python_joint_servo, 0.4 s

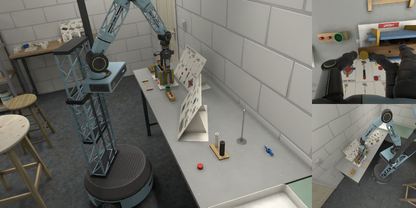R joints -37 33 11 117 -11 32 -54, 457 416 182, -1 0 -100, -34 94 0, 35, tips 0 -31 176, 30 104 172, 0 27 178, -30 104 172. Torso joints 644. Base. Camera 855 -1483 1034, -23 82 -52, 97 21 -11
arm.servo_j([-0.648, 0.571, 0.192, 2.041, -0.189, 0.553, -0.940])
arm.gripper.move(0.035)
arm.move_thumb(0.000, -0.031, 0.176)
arm.move_index(0.030, 0.104, 0.172)
arm.move_middle(0.000, 0.027, 0.178)
arm.move_ring(-0.030, 0.104, 0.172)
torso.move(0.644)
base.move(0.000, 0.000, 0.000)

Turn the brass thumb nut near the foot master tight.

arm.servo_j([-0.547, 0.580, 0.315, 2.044, -0.314, 0.566, -1.320])
arm.gripper.move(0.037)
arm.move_thumb(0.000, -0.031, 0.175)
arm.move_index(0.030, 0.123, 0.158)
arm.move_middle(0.000, 0.029, 0.178)
arm.move_ring(-0.030, 0.123, 0.158)
